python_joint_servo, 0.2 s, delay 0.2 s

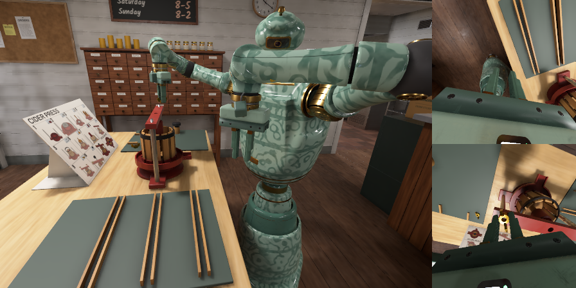R joints 125 62 -94 107 -122 133 -9, 442 -323 286, 1 -1 -100, -11 99 -1, 21. L joints 131 55 -110 119 -104 106 -121, 417 242 228, 0 0 -100, 53 -85 0, 22. Torso joints 298. Base. Camera 726 628 442, -48 -80 -36, -86 51 2
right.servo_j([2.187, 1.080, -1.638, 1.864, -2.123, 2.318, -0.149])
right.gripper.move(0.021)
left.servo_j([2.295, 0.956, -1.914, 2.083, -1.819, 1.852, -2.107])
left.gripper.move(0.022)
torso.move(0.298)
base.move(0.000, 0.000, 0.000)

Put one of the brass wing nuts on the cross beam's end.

right.servo_j([2.184, 1.072, -1.647, 1.821, -2.124, 2.313, -0.180])
right.gripper.move(0.000)
